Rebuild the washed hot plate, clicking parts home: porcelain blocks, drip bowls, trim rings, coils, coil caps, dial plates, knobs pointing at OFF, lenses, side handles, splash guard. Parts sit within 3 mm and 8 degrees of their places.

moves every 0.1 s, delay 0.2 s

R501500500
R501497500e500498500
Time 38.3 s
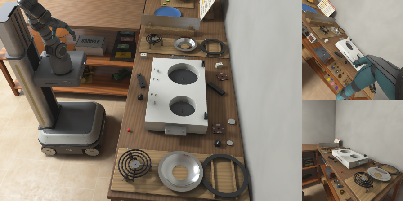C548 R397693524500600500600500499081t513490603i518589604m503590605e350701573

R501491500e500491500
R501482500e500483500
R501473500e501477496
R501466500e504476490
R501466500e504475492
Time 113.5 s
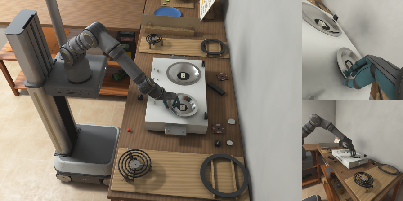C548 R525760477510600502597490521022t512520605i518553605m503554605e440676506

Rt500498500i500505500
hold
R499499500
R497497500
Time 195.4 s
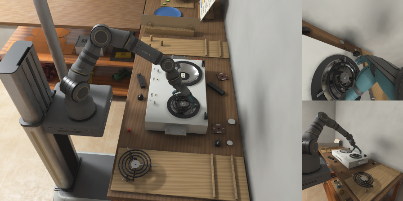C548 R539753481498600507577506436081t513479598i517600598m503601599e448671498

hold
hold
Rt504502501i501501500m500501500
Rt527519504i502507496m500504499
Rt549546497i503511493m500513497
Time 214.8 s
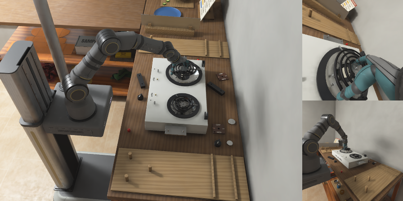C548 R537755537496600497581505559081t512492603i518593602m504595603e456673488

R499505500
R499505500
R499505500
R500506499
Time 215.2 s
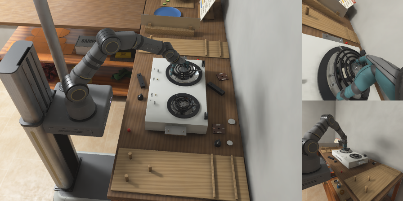C548 R537756537496600497583505556081t513492603i518593602m504595603e456673489

R500506499
hold
R500502499
hold
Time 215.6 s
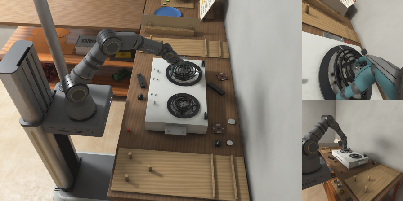C548 R536759537496600497583505556081t513492603i518593602m504595603e457674490

Rt498509501i498487503m502491501
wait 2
R500499499t499505501i499494502m501496501
Rt500501500i500501500m500501500
Rt500499500
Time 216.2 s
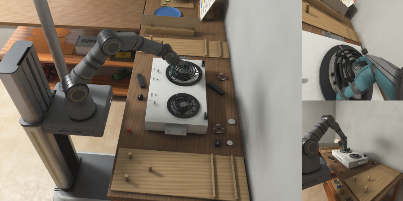C548 R536759537496600497583505556081t513491603i518592602m504594603e457674490

Rt500499500i500502499m500502499
Rt500498500i500502499m500502498
Rt500498500i500503498m500503498
Rt500493497i500505497m500505496
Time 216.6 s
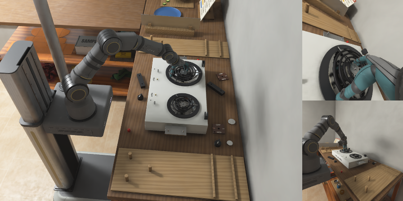C548 R537759537496600497583505556081t513489603i518595601m504597602e457674490

Rt500493496i500503498m500503497
Rt500495497i500500499m500500499
Ri500497501
Ri500497502
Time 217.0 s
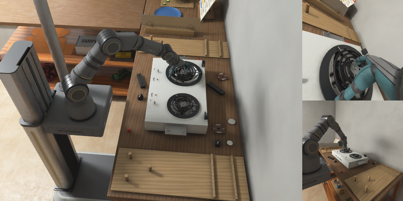C548 R536759537496600497583505556081t513483600i518598599m504600599e457674490

Rm500498501
Rm500497502
R499500499m500497502
R499499499
R499498499
R500496499
R500494498m500498501
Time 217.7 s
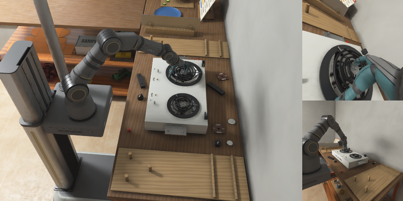C548 R536759537496600497583505556081t513483600i518595601m504597601e457674490

R500490498
R500486498
R500482499
R500479499m500501500
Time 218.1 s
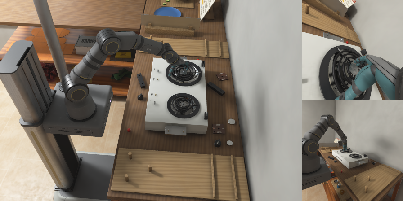C548 R536757537496600497583505556081t513483600i518595601m504596602e456673489

R500480499
R500483499
R500488499
hold
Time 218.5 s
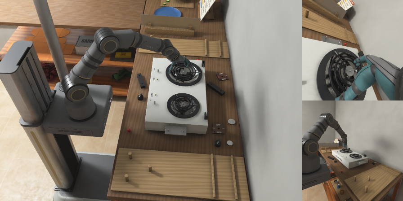C548 R536751537496600497583505556081t513483600i518595601m504596602e454671489

hold
hold
hold
R500499499
Rt514510503i500504498m500502500
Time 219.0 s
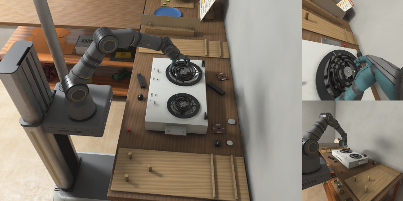C548 R536749537496600497583505556081t513483600i518595601m504596602e453671489

Rt541535500i502511493m500511498
Rt552562486i503521485m500520493
Rt535580469i504518487m500528486
Rt501576461i503515487m500519489
Rt485550472m500511491
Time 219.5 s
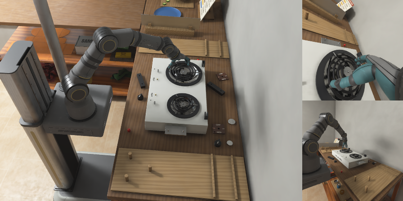C548 R536749537496600497583505556081t550509601i519606595m504607600e453671489

Rt481526485i500501498m500505495
Rt490507497i497490509m500497503
Rt494492507i492466522m499465518
Rt491477511i493439523m500424508
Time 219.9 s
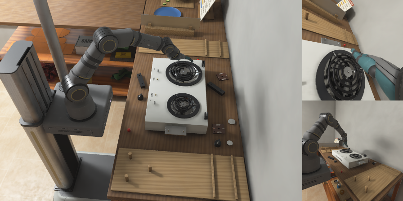C548 R536749537496600497583505556027t552584563i522619584m504628587e453671489

Rt481466508i496431512m501418476
Rt473463498i499453502m502443458
Rt478472494i500478497
Rt487484496i500495499m501496485
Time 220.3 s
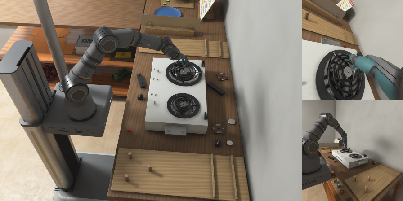C548 R536749537496600497583505556000t536561574i514556608m504546588e453671489

Rt495493499
R502500499t497496499i500496499
R509503501501498499500m500500499
R518507502501495498500
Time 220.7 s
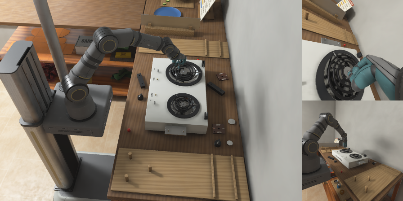C548 R536749537496600497583505556000t520540569i514545606m505537563e453671489

R527512504502492497500t499499499
R531515506503490497500i500499500
R526518504503492498500
R517518502
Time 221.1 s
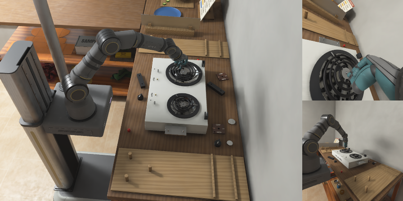C548 R540751538498600498581503559000t518537568i514541605m505537562e457674488

R509516500501497499500
R503514500
R501512500
R500512500
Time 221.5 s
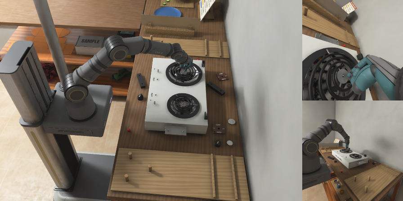C548 R547757539499600500576501565000t518537567i514540605m505537562e465681487

R499515499
R499517499
R498514499
R498508498
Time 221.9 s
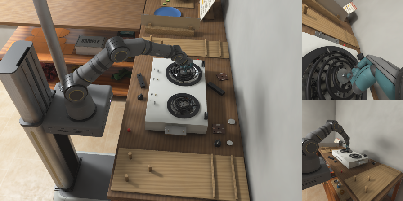C548 R548758540501600501576499565000t518537567i515538604m505537562e465682487

R497496498i499504501
R498484498
R499477499i499504501
R499472499i500503501
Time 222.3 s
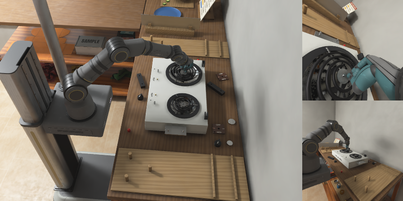C548 R548758539500600500576500565000t518537567i515539604m505537562e465681487

R499480499i500502501
R499489499
Ri500501500
hold
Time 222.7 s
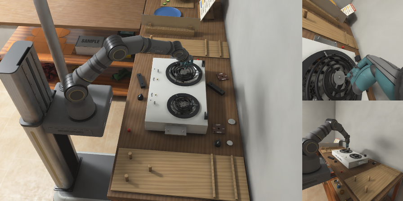C548 R547751539500600500576500565000t518537567i515540605m505537562e463679487

hold
Ri500499500
hold
Rt506506503i499512503m500500505
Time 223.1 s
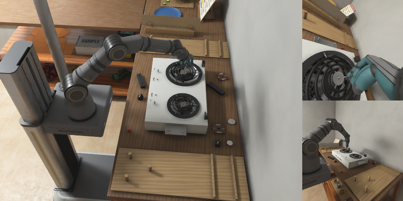C548 R547751539500600500576500565000t518537567i515540604m505537562e463679487

Rt517517507i499540502m499509526
Rt525529505i502566489m498545543
Rt525536498i506568475m498582525
Rt515537487i507544476m500584498
